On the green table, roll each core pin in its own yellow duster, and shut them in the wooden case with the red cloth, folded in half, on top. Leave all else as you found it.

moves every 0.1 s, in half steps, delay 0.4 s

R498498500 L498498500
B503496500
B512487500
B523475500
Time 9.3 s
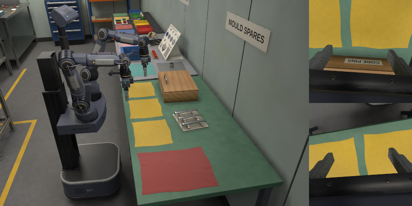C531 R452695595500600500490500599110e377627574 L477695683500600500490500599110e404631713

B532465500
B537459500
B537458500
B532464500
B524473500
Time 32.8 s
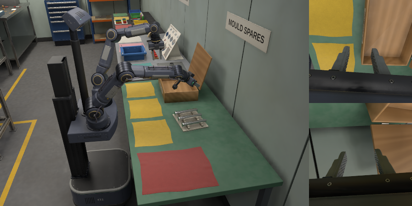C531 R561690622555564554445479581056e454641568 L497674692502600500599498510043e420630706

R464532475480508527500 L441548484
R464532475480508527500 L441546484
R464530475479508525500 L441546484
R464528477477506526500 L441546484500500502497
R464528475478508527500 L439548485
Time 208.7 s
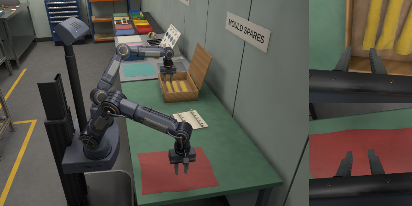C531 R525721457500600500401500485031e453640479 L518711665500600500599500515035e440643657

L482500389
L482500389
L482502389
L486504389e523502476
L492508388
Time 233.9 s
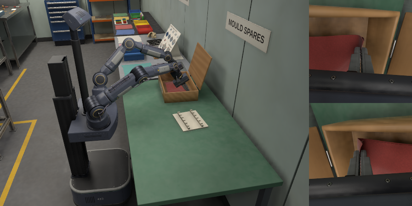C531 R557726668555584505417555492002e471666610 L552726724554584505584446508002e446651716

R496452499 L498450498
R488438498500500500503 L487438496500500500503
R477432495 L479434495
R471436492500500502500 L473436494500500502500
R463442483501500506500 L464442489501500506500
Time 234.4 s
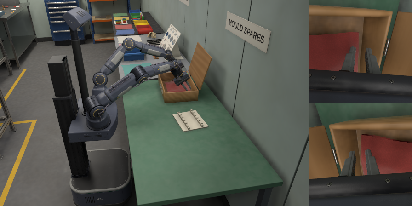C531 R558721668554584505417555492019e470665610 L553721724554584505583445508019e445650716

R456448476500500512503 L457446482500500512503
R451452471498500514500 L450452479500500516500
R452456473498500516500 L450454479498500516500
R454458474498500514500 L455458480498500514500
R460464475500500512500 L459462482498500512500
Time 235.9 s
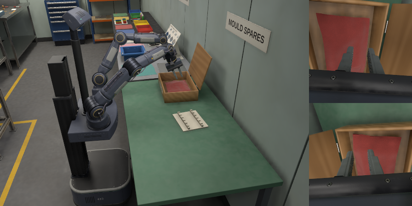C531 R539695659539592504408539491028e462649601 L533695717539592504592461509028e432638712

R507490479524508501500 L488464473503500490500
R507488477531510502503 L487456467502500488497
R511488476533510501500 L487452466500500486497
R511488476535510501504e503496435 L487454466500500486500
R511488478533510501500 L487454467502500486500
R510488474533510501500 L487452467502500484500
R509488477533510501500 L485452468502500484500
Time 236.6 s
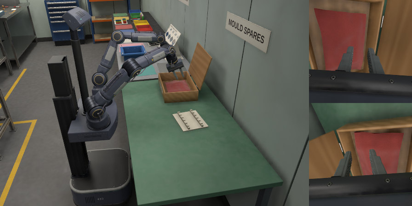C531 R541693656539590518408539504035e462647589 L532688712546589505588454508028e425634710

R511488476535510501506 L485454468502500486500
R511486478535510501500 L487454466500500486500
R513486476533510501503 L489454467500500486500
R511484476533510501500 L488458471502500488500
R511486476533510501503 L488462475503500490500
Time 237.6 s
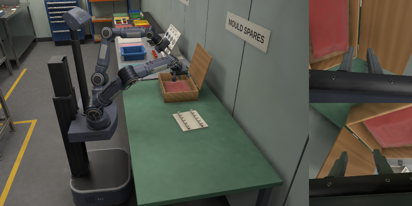C531 R548687644544568558411523540051e459647561 L526666696566575507574433507025e410628708

R536494499533508501504
R548498507533510501500
R554500510532512499500
R557502516532510499500
R557502514533510501504
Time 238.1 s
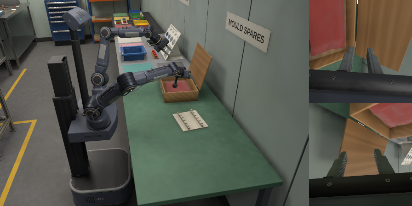C531 R552685640548552571414510551054e460652553 L526664695568573507573432507025e410627708

R559502514535510501500
R557502514533510501500
R559504514535510501500
R557500514532510499503
R552502511530510500500
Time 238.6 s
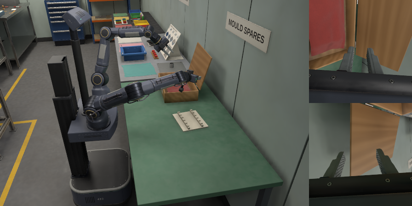C531 R568685643555529579420490559062e472669553 L526664695568573507573432507025e410627707

R544500510526510500500
R531500508520508501500
R521498505514504500500
R510498503
hold
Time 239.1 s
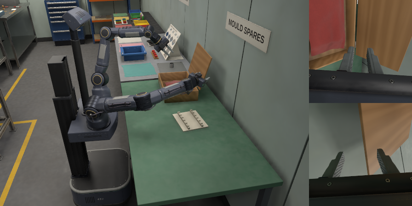C531 R583686646561507579425473561065e481687559 L526664695568573507573432507025e410627708

hold
hold
hold
hold
L496498503
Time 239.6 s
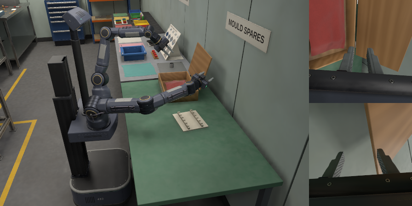C531 R587687647563501577427467560065e483692562 L526664695568573507573432507025e409627708

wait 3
R497496508
R497494519502500500500
R499492533502500502500
R499490538
R498488543502500502500
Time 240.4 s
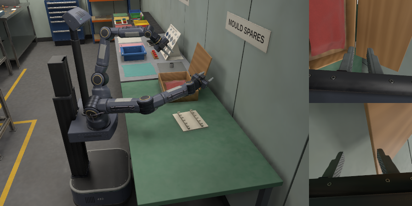C531 R587686647563501577427467560065e483692562 L526664695568573507573432507025e409627708

R498490541502502502497
R497490537502502502500
R497490533
R497492525
R498494516
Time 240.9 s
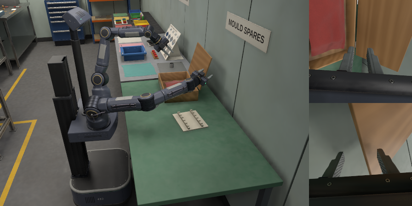C531 R587684657564500577428465560065e484690570 L526664695568573507573432507025e409627708

R495496509498500498497
hold
R496496499498500498497
hold
R496498499500500500497
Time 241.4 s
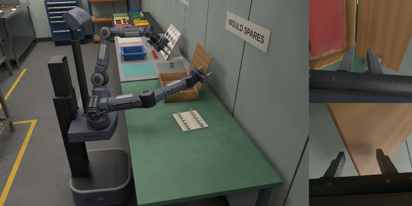C531 R587683663564500577428465560059e484689575 L526664695568573507573432507025e409627708

hold
R498498498500500500497
hold
R498498500500500500497
hold
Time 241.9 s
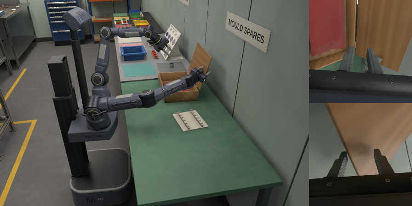C531 R587683663564500577428466560053e484689574 L526664695568573507573432507025e409627708

R496498499500500498500
R492498499495500495500
R488498498491500491500
R482498499484498486500
R475498497479498483500
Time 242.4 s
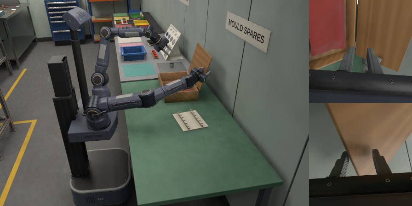C531 R587683663564500577428466560047e484689574 L526664695568573507573432507025e409627708

R471498498477498479500
R469498498475500479500
R473500498473498480497
R473502498471498480500
R473504498471496480500
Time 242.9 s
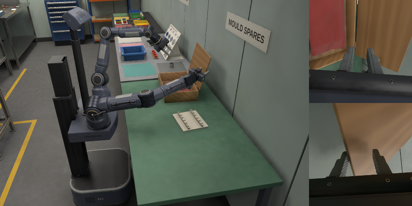C531 R582683663563503577424485563047e483685570 L526664695568573507573432507025e409627708

R471504498471496478500
R473504498471494480500
R475504497471494482497
R475504496471494482500
R475506496469494482497
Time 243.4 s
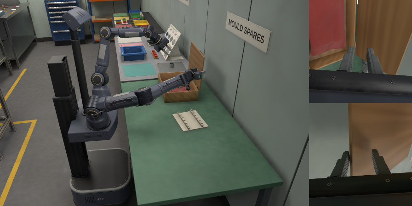C531 R576684662563511577423515562045e480678565 L526664695568573507573432507025e409627708

R477506493469494484500
R477506493471494484497
R479508493474494486500
R479506493474494488500
R479506493474494490500
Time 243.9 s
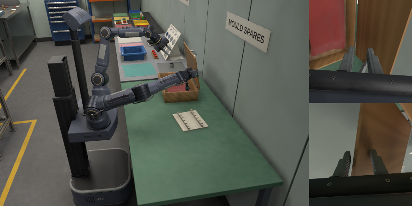C531 R570686661562521576424542550039e476670563 L526664695568573507573432507025e409627708

R477506493476494489500
R477508493478494491500
R479508493483494492497
R479508493483494492500
R481508493483494492500
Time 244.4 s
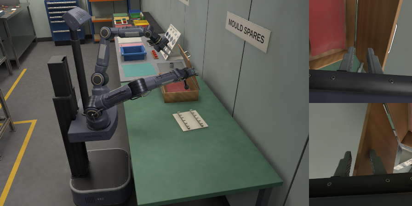C531 R565688659560531573428560534036e472663563 L526664695568573507573432507025e409627708

R479508495483494492500
R479508495485494494497
R479508495485494494500
R481510495487494494497
R481510495489494494500
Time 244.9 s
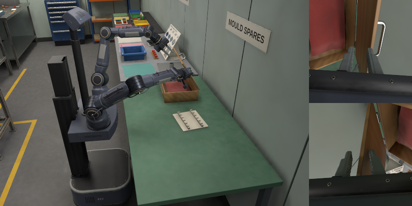C531 R560691658559539571430569520033e469658562 L526664695568573507573432507025e409627708

R481512495489496494500
R481510495491496493500
R481510497491494493497
R483508496493496493500
R486508498493496495500
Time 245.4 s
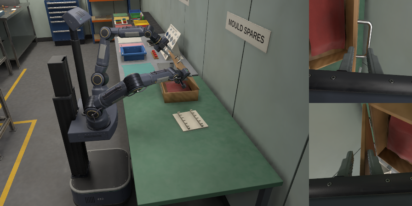C531 R555694656557544569434574508028e466655561 L526664695568573507573432507025e409627708

R488506498495498497500
R492504499496498499500
hold
hold
hold
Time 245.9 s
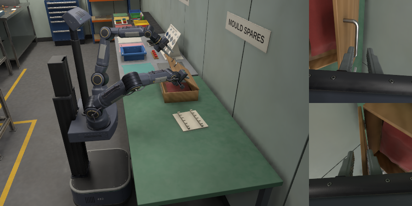C531 R551697656556546569437578500025e465654560 L526664695568573507573432507025e409627708

L502512500
L506526499
L510544501
L512550500
L521552503
L529548502
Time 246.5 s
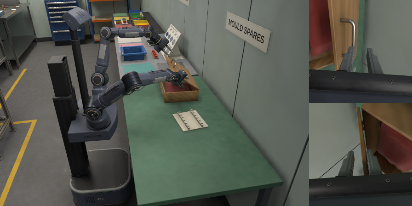C531 R551698656556547568437578498025e464653561 L527666695568573507573432507025e410627708

L531540502
L529534502
L521524503
L514516502
L506506499
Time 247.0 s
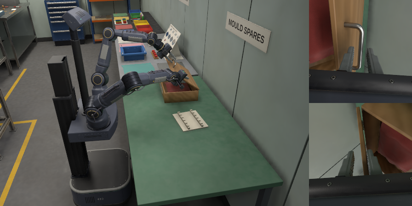C531 R551698656556547568437578498025e464653561 L533679696568573506573432507025e416629707

hold
L498498500
L498498500500500500495
hold
L498498498
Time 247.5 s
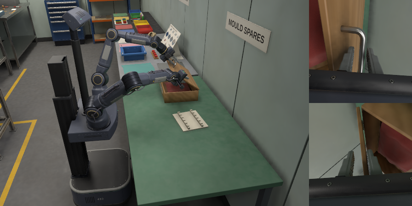C531 R551698656556547568437578498025e464653561 L537683696568573507573432507025e420630707

L498498498500500500495
hold
L498498500500500500495
hold
L498500500500500500497
hold
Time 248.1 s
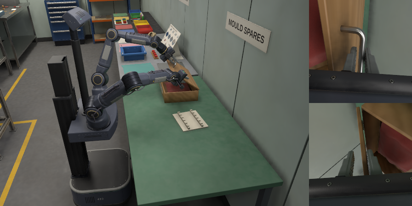C531 R551698656556547568437578498025e464653561 L537683696568573507573432507015e420630707

hold
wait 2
R490490489500500498505
R481484479500500498513
R471474466
R466470458500500500516 L498498500
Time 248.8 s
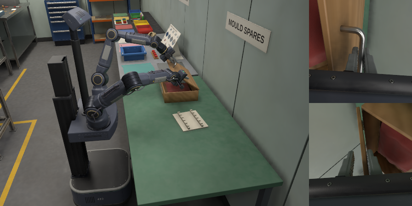C531 R551698656556547568437578498025e464653561 L537683696568573507573432507010e420630707

R463468457
R463470457498498500509
R463476453494500503500
R464486449488502504509 L498498500
R466494446485506506500 L492504499
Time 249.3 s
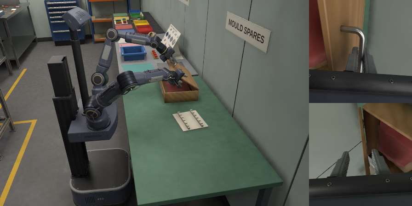C531 R544692648557546568438578498045e457649553 L536683696568573507573432507010e420630707

R463498443483506507509 L486510498
R463500443481506509500 L477520497
R463500441481506509509 L471526498
R463500443481506507500 L469530498
R463500443481506507510 L471532498
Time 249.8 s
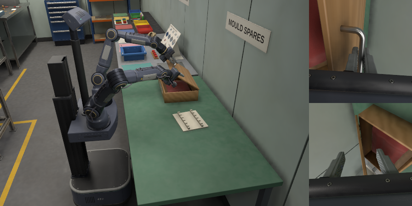C531 R536689634557555561435576493072e444642547 L535684696568573507573432507010e419630707

R463500443481506507500 L471534498
R463500443481506509509 L473534498
R465498442481506509500 L476534499
R465498442481506507507 L476536499
R466498446483506507500 L478538499
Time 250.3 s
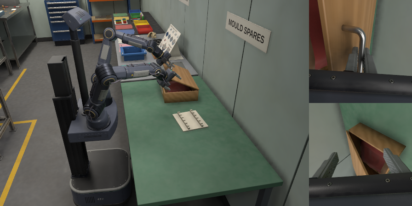C531 R527689619556568548430569484091e431635546 L529693695568573507573432507010e415629707

R469498454485506506503 L480538499
R479498465489504506500 L482538501
R484500476490502503500 L482538501
R490500487 L486536502
L488530502
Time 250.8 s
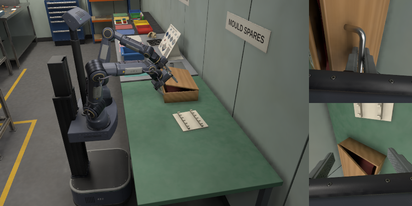C531 R519689606554577535425562478110e421631547 L524701695568573506573432507010e413628707

L490522501
L492516503
R498498500 L494510503
L494508503
L496504503
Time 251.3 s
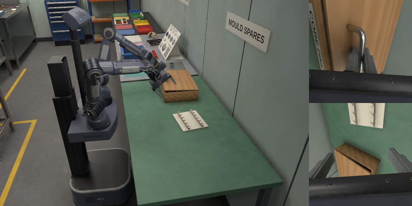C531 R517689602552580530423560476110e417630549 L520711694568573506573432507010e415628706

hold
hold
hold
hold
R498498502
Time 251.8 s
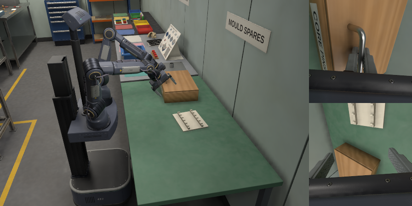C531 R517689602552580530423560476110e417630549 L520713694568573506573432507010e416628705

hold
hold
hold
L496500503502500500517
hold
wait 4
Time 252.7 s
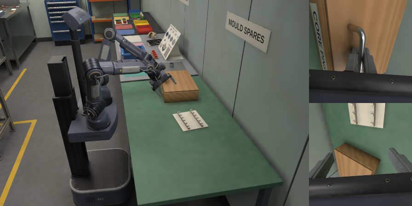C531 R517689602552580530423560476110e417630549 L520713694568573506572431507010e415628705

R498500500 L490498499
L482488499
L471476498
L465462497
L459456498500500500504
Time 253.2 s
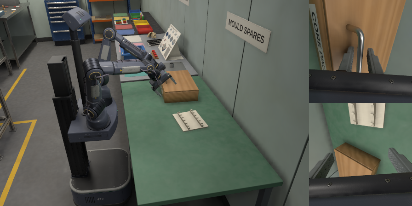C531 R517689602552580530423560476110e417630549 L520713695568573507572431507026e415628705

L457454496
L455456496500500500523
L455458496
L451460497500500500540
L451460499500500500527
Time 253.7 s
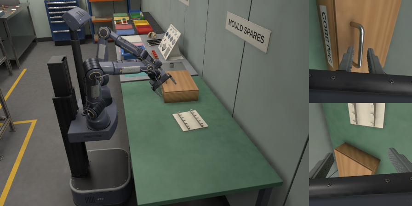C531 R517689602552580530423560476110e417630549 L512705694568573507573432507027e406627707

L449462499500500500532
L451464499
L453464499500500502520
L457466498
L465474499500500500507
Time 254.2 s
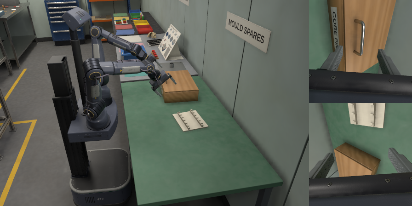C531 R517689602552580530423560476110e417630548 L499694693568573507572431507083e388627711

L476482499
L484488500
L492494499
hold
hold
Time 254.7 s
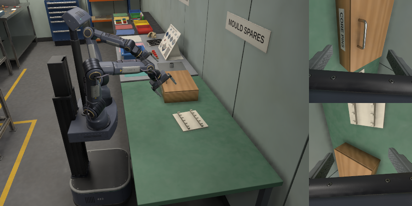C531 R517689602552580530423560476110e417630548 L490687693568573507573432507110e377629714

hold
L498498500
hold
hold
hold
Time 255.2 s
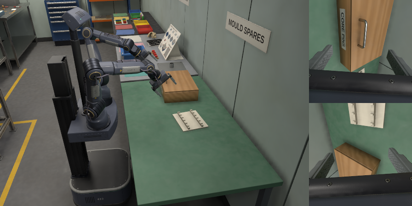C531 R517689602552580530423560476110e417630548 L489686693568573507573432507110e376629714

hold
hold
hold
hold
hold
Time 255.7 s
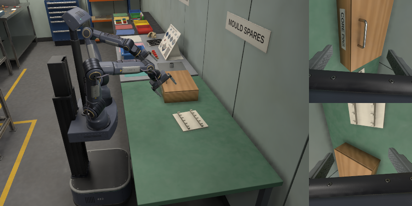C531 R517689602552580530423560476110e417630548 L489686693568573507573432507110e376629714

done
